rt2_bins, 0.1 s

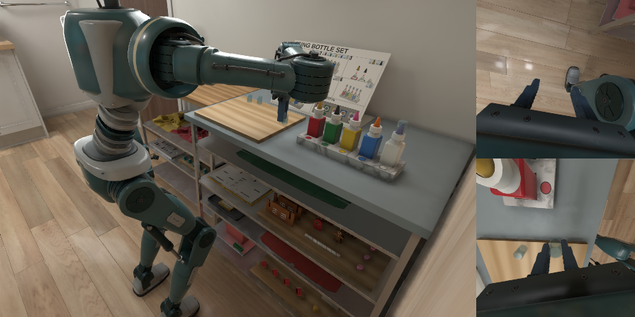R 415 -295 944, -1 1 -100, -96 -28 1, 22. L 144 290 462, -1 -1 -100, -1 -100 1, 61. Base. Camera -311 -790 1309, 61 59 -53, 70 -71 1

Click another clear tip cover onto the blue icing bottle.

0 128 112 134 128 128 128 226 128 128 128 128 128 128 113 128 128 128
